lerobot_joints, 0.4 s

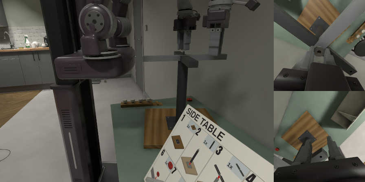R joints -2 13 21 95 0 51 -148, 445 -174 416, -1 0 -100, -50 -87 0, 43. L joints -25 9 19 106 0 46 -125, 378 40 416, 0 -1 -100, -51 86 -1, 29. Torso joints 717. Base. Camera 231 -772 478, -9 94 -32, 100 8 -4
{"right_j1.pos": -2.1, "right_j2.pos": 13.2, "right_j3.pos": 21.4, "right_j4.pos": 95.1, "right_j5.pos": 0.3, "right_j6.pos": 50.8, "right_j7.pos": -148.4, "right_grip.pos": 45, "left_j1.pos": -24.9, "left_j2.pos": 8.6, "left_j3.pos": 19.0, "left_j4.pos": 105.9, "left_j5.pos": 0.4, "left_j6.pos": 46.0, "left_j7.pos": -124.7, "left_grip.pos": 31, "t1.pos": 716.8, "forward.pos": 0.0, "left.pos": 0.0, "turn_left.pos": 0.0}

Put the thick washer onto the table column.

{"right_j1.pos": -2.1, "right_j2.pos": 13.2, "right_j3.pos": 21.4, "right_j4.pos": 95.1, "right_j5.pos": 0.3, "right_j6.pos": 50.8, "right_j7.pos": -148.4, "right_grip.pos": 45, "left_j1.pos": -24.6, "left_j2.pos": 9.3, "left_j3.pos": 19.5, "left_j4.pos": 105.8, "left_j5.pos": 0.3, "left_j6.pos": 44.9, "left_j7.pos": -125.0, "left_grip.pos": 27, "t1.pos": 716.8, "forward.pos": -0.1, "left.pos": -0.1, "turn_left.pos": 0.0}
